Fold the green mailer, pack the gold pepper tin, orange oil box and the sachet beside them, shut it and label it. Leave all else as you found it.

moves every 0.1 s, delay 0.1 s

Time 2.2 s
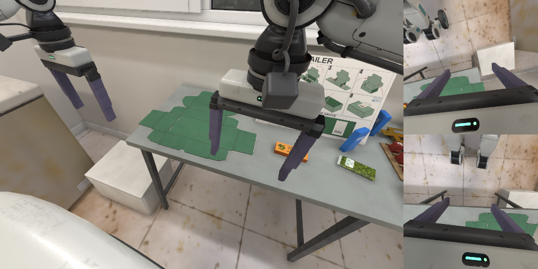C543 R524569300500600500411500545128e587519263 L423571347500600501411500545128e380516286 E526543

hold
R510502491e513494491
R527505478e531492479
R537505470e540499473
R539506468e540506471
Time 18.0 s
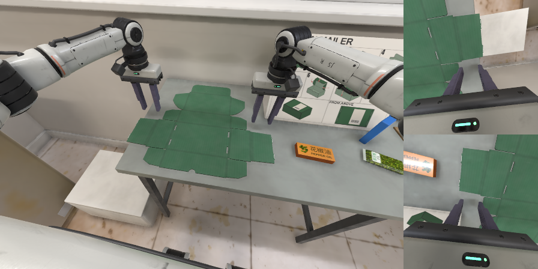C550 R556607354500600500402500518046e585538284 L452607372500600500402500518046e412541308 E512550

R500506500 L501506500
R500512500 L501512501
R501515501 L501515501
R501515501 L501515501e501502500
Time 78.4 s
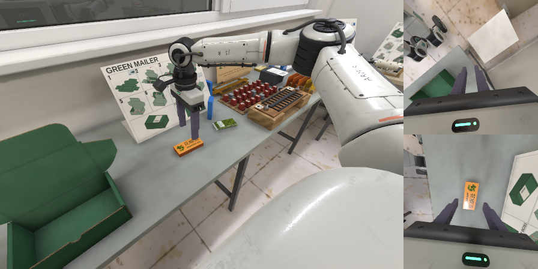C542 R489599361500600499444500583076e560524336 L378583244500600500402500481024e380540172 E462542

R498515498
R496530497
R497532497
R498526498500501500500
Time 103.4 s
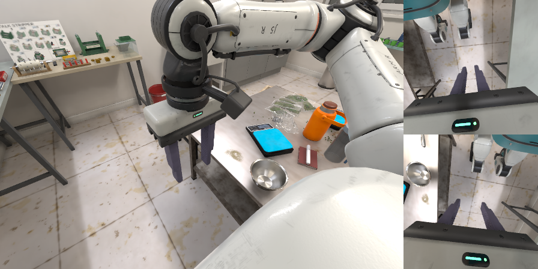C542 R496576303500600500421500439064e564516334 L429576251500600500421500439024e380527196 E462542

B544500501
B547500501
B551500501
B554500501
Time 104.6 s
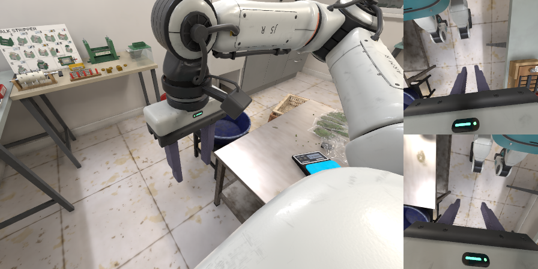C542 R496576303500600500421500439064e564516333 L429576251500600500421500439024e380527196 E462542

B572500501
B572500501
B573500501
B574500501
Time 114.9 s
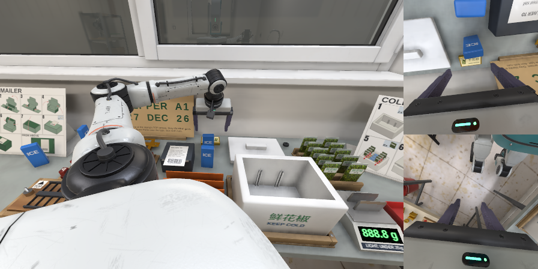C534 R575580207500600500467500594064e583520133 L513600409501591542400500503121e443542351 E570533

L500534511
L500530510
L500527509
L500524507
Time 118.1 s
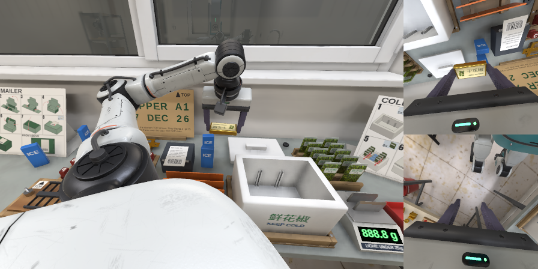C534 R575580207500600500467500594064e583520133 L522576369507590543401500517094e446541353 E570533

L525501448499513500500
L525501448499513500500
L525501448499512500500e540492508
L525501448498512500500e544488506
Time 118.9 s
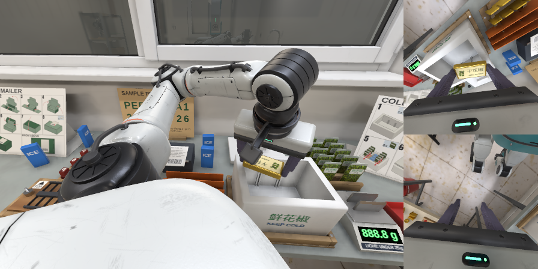C534 R575580207500600500467500594064e583520133 L543576324522590537415500553094e481533358 E570533

L524500448499513500500e546467483
L524500448499513500500e546471479
L522500451499512500500e544481478
L514500470
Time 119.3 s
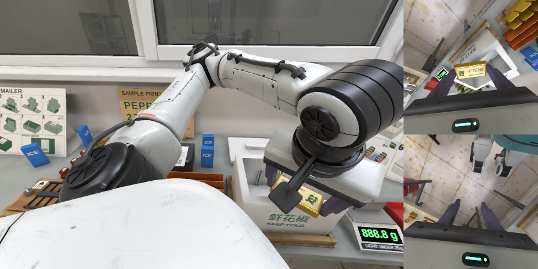C534 R575580207500600500467500594064e583520133 L553576301528590532427499568094e503521351 E570533

L505500490
L500501499499501499500
L500500500
B499500499
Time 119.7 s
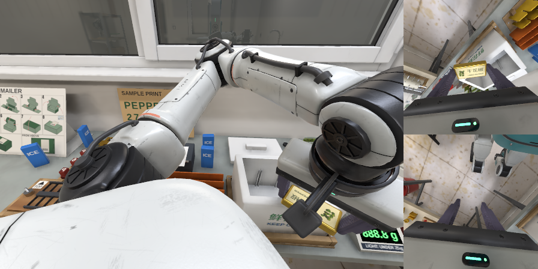C534 R575580207500600500467500594064e583520133 L556576296530590530430500571094e510518347 E570533

B496500490
B490500475
L500500499 B483501459
R499500498 L500499498500500500500 B478501446
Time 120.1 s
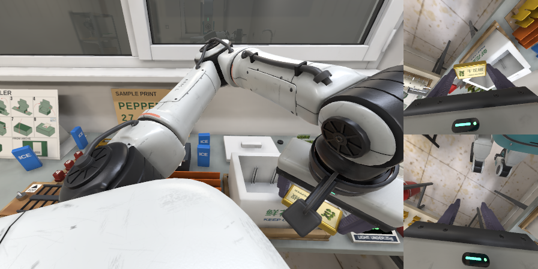C534 R575580207500600500467500594064e585520134 L556576296530591530430500571094e509518347 E570533

B475501438
B474501435
L500500500 B475502438
B478502446
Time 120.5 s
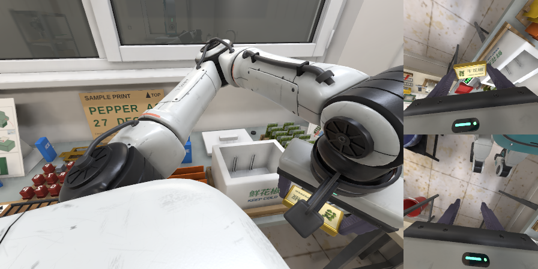C534 R575580207500600500467500594064e582520133 L556576296530591530430500571094e510518347 E570533

B483501458
B490500473
R501500501 L500500501
B498500500
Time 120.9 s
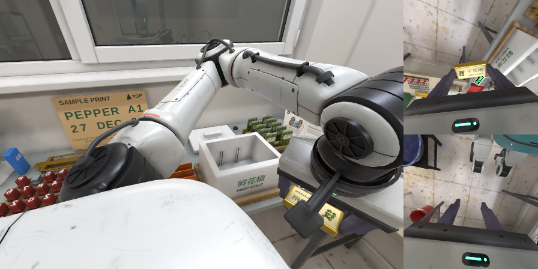C533 R575580207500600500467500594064e583520133 L556576296530590530430500571094e510518347 E570533

B494500502
B490500500
B486500500
B481500500
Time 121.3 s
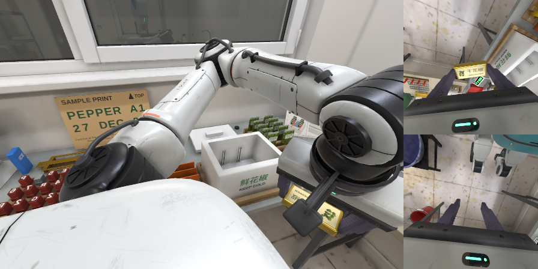C534 R575580207500600500467500594064e583520133 L556576296530591530430500571094e511519347 E570533

L499500500 B477500500
B473500500
B470500500
B467500500
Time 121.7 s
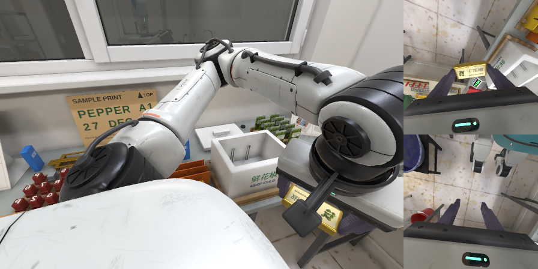C534 R575580207500600500467500594064e582520133 L556576296530591530430500571094e510518347 E570533

B463500500
B459500501
B456500501
B453500501
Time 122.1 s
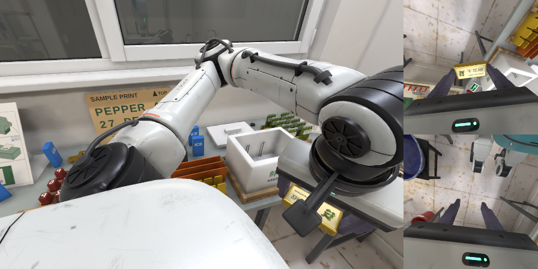C534 R575580207500600500467500594064e585520133 L556576296530591530430500571094e512518348 E570533

B450500500
B447500500
B445500501
B442500501
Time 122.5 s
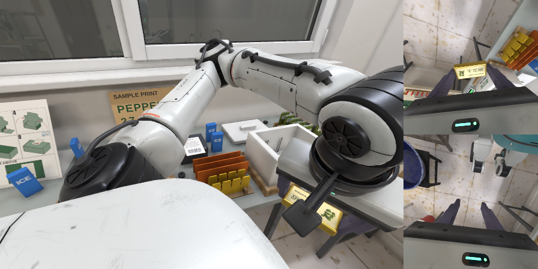C534 R575580207500600500467500594064e585520134 L556576296530591530430500571094e513518348 E570533

B439500501
B437500501
B435500501
B433500501
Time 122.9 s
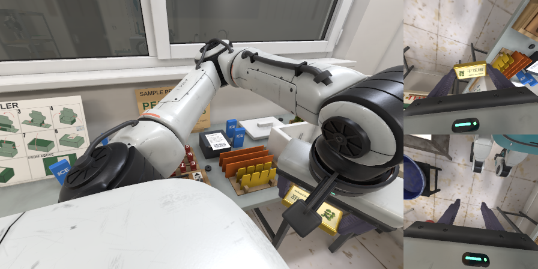C534 R575580207500600500467500594064e586520134 L556576296530591530430500571094e514518348 E570533

B432500501
B430500501
B429500501
B428500501
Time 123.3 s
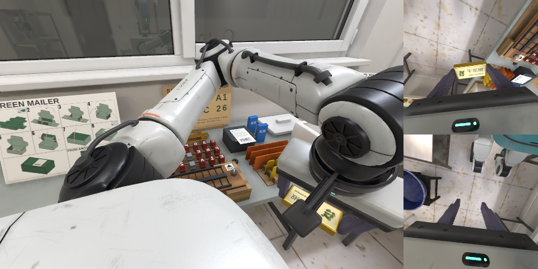C534 R575580207500600500467500594064e583520133 L556576296530591530430500571094e510518347 E570533

B427500501
B426500501
B426500501
B426500501
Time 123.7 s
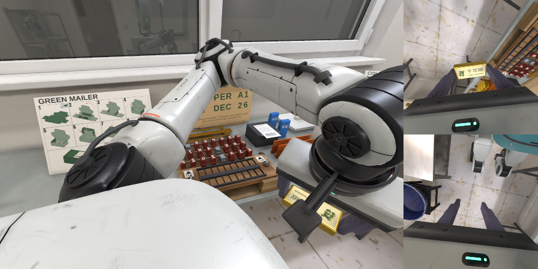C534 R575580207500600500467500594064e586520134 L556576296530591530430500571094e514518348 E570533

B427500501
B427500501
B427500501
B428500501
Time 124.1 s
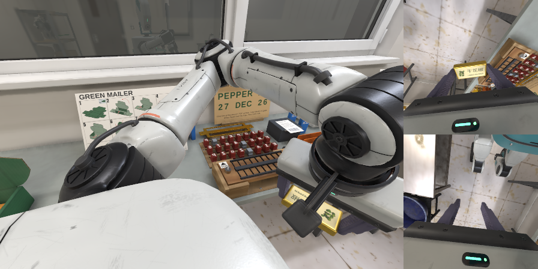C534 R575580207500600500467500594064e586520134 L556576296530591530430500571094e514518348 E570533

B429500501
B430500501
B431500500
B433500500
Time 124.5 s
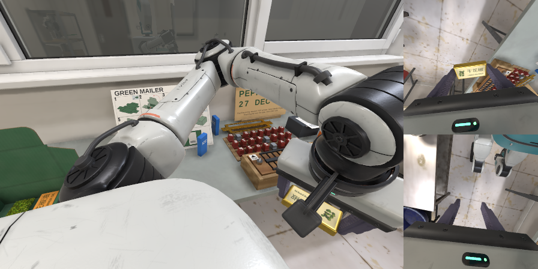C534 R575580207500600500467500594064e586520134 L556576296530591530430500571094e514518348 E570533

B435499501
B437499501
B439500501
B442500501
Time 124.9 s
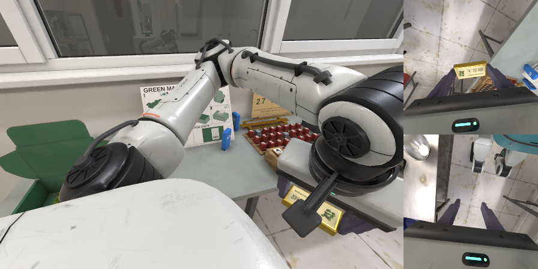C534 R575580207500600500467500594064e586520134 L556576296530591530430500571094e513518348 E570533

B444500501
B447500501
B450500501
B453500500
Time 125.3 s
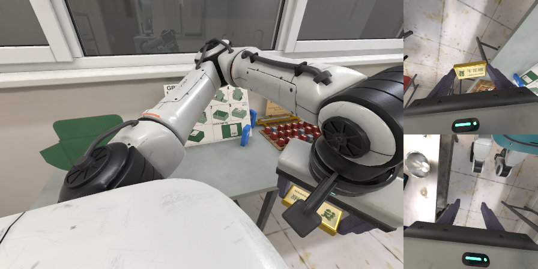C534 R575580207500600500467500594064e585520134 L556576296530590530430500571094e513519348 E570533

B456500500
B459500501
B463500501
B467500500
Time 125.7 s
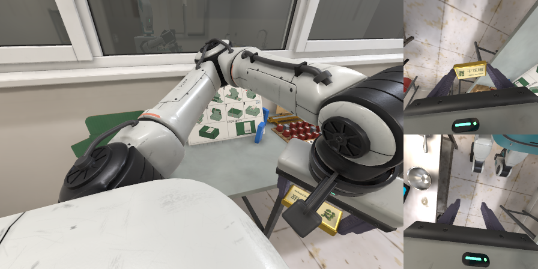C534 R575580207500600500467500594064e585520133 L556576296530591530430500571094e512518347 E570533

B470500500
B474500500
B478500500
B482500500
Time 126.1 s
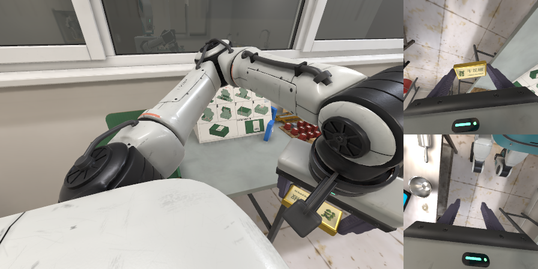C534 R575580207500600500467500594064e584520133 L556576296530590530430500571094e511518347 E570533

B485500501
B489500501
B494500500
hold
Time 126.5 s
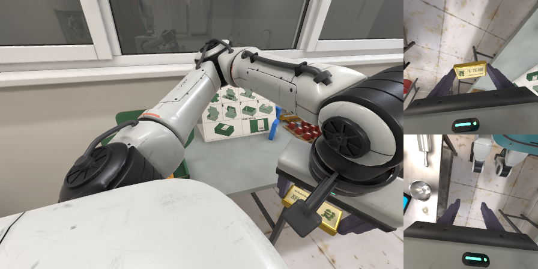C534 R575580207500600500467500594064e583520133 L556576296530590530430500571094e511518347 E570533

B500500503
B500500510
B501500517
B502500524
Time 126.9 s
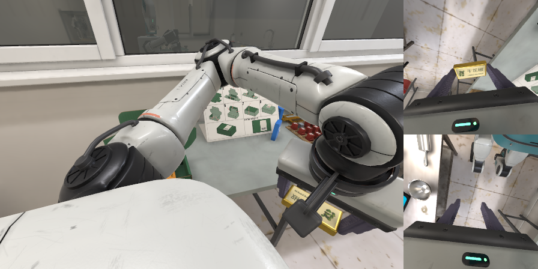C534 R575580207500600500467500594064e582520132 L556576296530591530430500571094e511518347 E570533

R500500501 L500500501 B502500531
R500500501 B502500537
B503500543
B503501549
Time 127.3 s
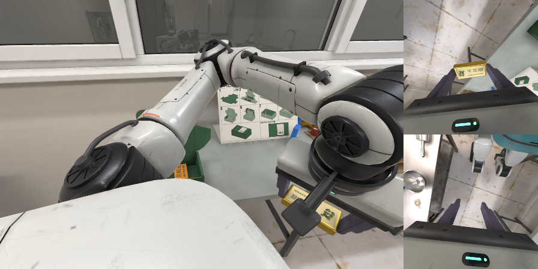C534 R575580207500600500467500594064e581520131 L556576296530591530430500571094e512519346 E570533

B504501554
B504500559
B505500564
R500500500 B505500568
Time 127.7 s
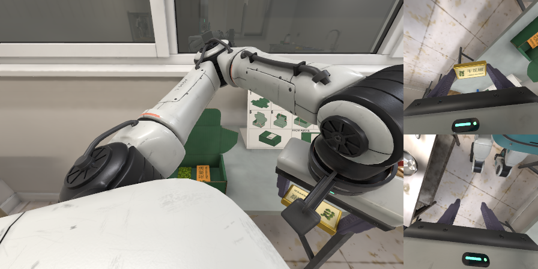C534 R575580207500600500467500594064e580520130 L556576296530591530430500571094e513519346 E570533

R500500501 B505500572
L499500501 B505500575
B506501577
B506501579
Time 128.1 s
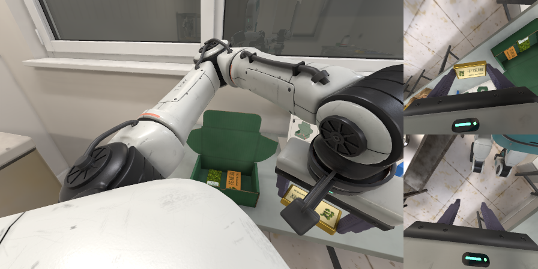C534 R575580207500600500467500594064e583520133 L555576296530591530430500571094e509519347 E570533

B506500581
B505500582
R500500500 B505501582
B506501582
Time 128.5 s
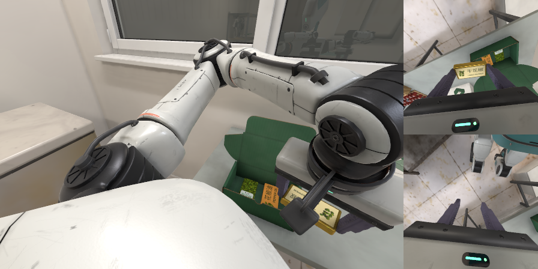C534 R575580207500600500467500594064e580520130 L555576296530591530430500571094e513519346 E570533

B506500581
B506500579
B506500577
L500500500 B505500575
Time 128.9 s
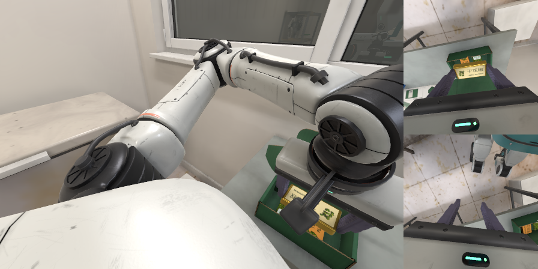C534 R575580207500600500467500594064e583520133 L555576296530591530430500571094e509519347 E570533

B505501571
B505501567
B505500563
B504500559
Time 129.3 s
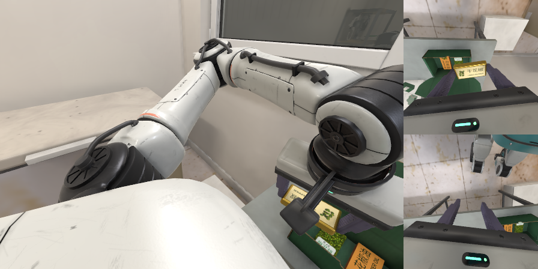C534 R575580207500600500467500594064e580520131 L555576296530591530430500571094e512519346 E570533

B503500554
B503500548
B503500542
R500500499 L501500499 B503500535
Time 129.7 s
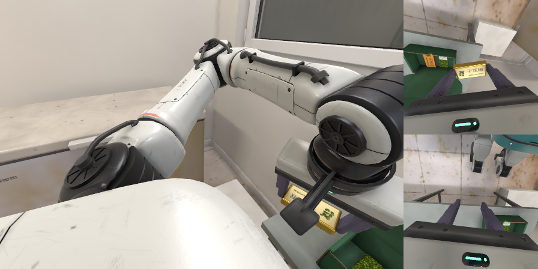C534 R575580207500600500467500594064e581520131 L555576296530591530430500571094e512519347 E570533

B502500529
B502500523
B501500516
R500500499 B501500509
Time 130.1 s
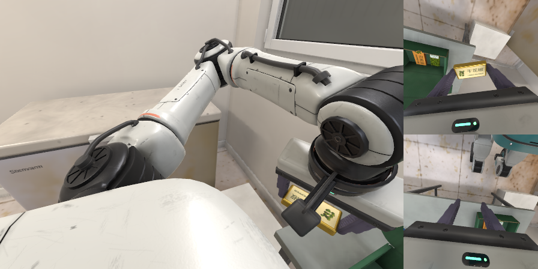C534 R575580207500600500467500594064e582520132 L556576296530591530430500571094e511519347 E570533

hold
hold
hold
hold
E496501
